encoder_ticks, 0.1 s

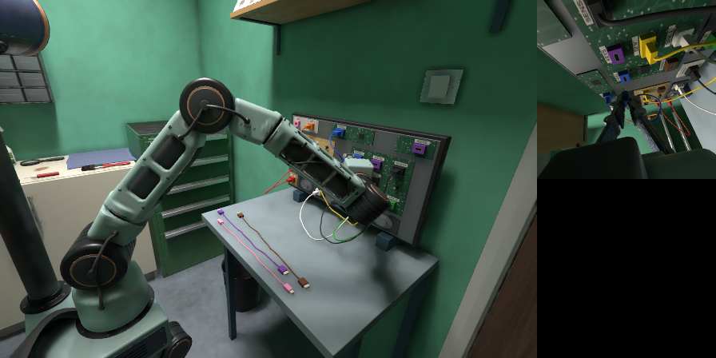R joints 27 34 -18 93 105 88 -36, 657 -171 267, 80 60 1, 1 0 -100, 10. Torso joints 147. Base. Camera -14 -516 488, 65 67 -37, 72 -69 2
2352,2439,1839,3109,3245,3045,1637,10,147,0,0,2048

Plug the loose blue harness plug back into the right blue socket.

2353,2448,1839,3100,3246,3040,1640,0,147,0,0,2048
